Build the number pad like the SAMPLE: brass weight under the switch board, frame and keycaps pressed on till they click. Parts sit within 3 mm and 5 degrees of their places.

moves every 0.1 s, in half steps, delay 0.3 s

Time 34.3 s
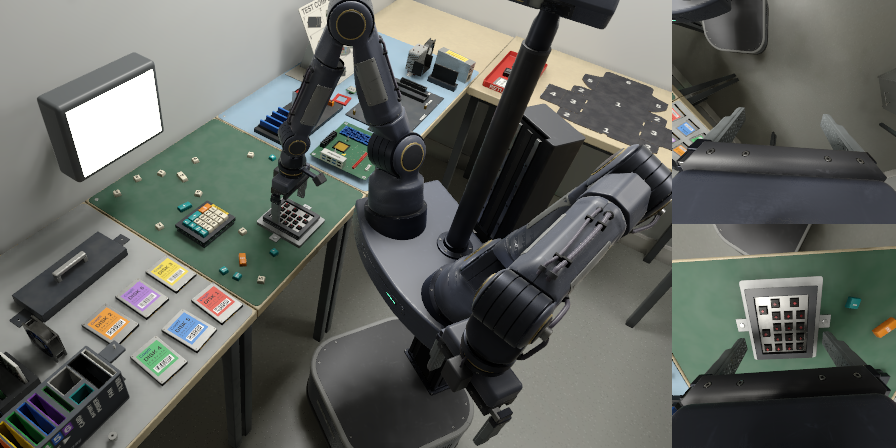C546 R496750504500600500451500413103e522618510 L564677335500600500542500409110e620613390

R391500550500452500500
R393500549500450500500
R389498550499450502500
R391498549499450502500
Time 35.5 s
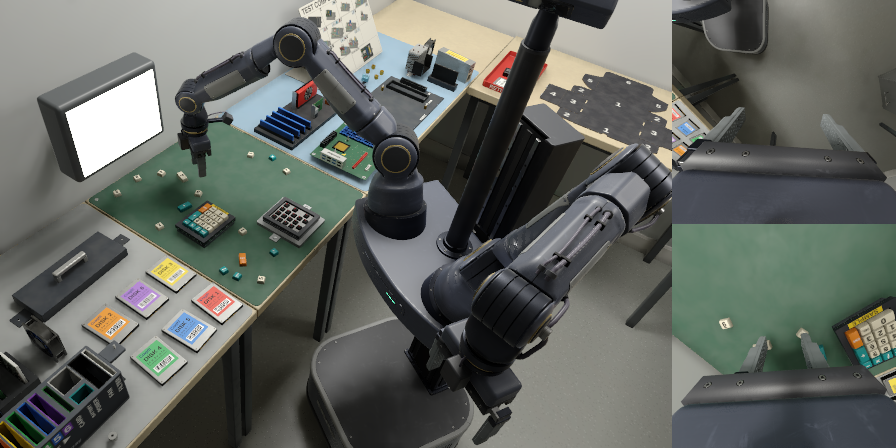C546 R430748534501600500549499413048e496643527 L564677336500600500542500409110e620613390

R483532507
R495516503
hold
hold
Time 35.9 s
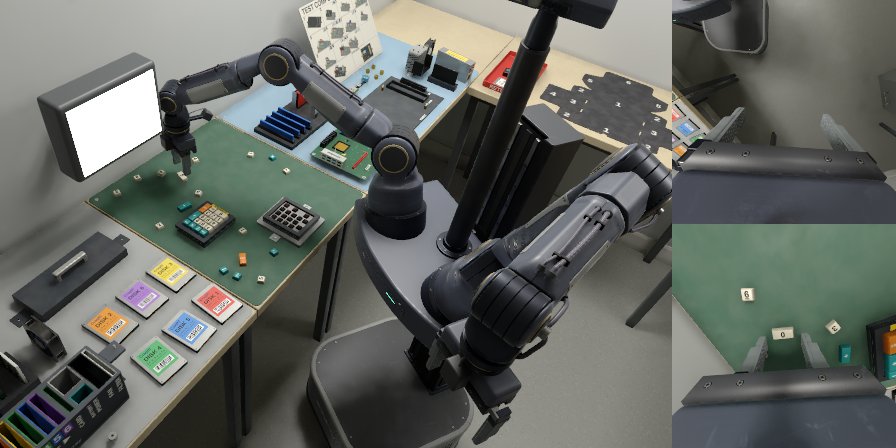C546 R419755539501600499564499423048e488657530 L564677336500600500542500409110e620613390

hold
hold
hold
R503498499
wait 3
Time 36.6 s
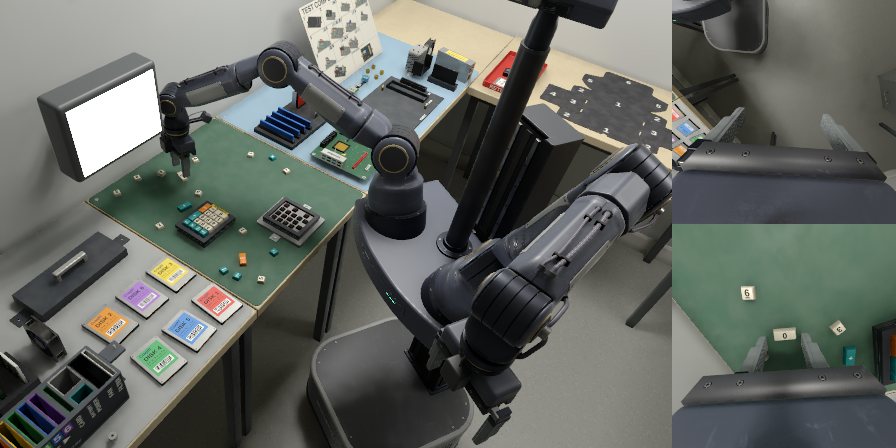C546 R419756540500600500564500423048e487659530 L564677336500600500542500409110e620613390

R503498499
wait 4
R502512501502500501500
R503524499
R503530499
R500524500500498500500
R502516501
